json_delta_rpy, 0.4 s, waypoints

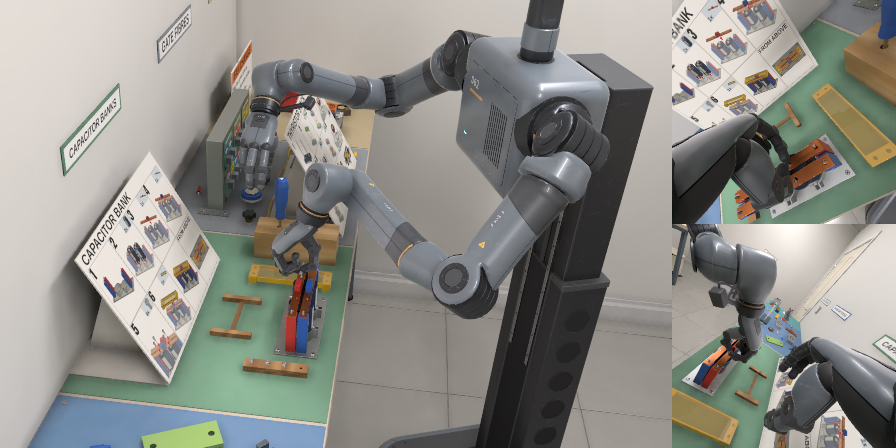R 527 -190 244, 9 19 -98, 42 88 21, 59, tips 17 9 124, 27 84 125, 6 84 125, -13 40 66. L 474 -22 108, -27 16 -95, -92 24 30, 0, tips 17 -36 107, 24 -53 110, 6 -44 68, -13 -41 60. Base. Camera 799 1281 1056, -25 -82 -52, -97 25 6

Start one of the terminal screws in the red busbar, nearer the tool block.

{"right": {"position": {"x": -0.1, "y": 0.2, "z": 0.1}, "thumb": {"thumb_x": -0.1, "thumb_y": -0.8, "thumb_z": -0.5}, "index": {"index_x": 0.3, "index_y": 0.4, "index_z": 0.0}, "middle": {"middle_x": 0.0, "middle_y": 0.2, "middle_z": 0.0}, "ring": {"ring_x": -0.1, "ring_y": -0.2, "ring_z": -0.1}}, "left": {"position": {"x": 0.1, "y": 0.5, "z": -5.6}, "rotation": {"roll": -0.2, "pitch": -0.3, "yaw": 0.0}, "thumb": {"thumb_x": 0.9, "thumb_y": -2.6, "thumb_z": -1.5}, "index": {"index_x": 0.0, "index_y": 2.2, "index_z": -1.0}, "middle": {"middle_x": 0.0, "middle_y": 0.0, "middle_z": -0.7}, "ring": {"ring_x": -0.1, "ring_y": 0.0, "ring_z": 0.1}}}
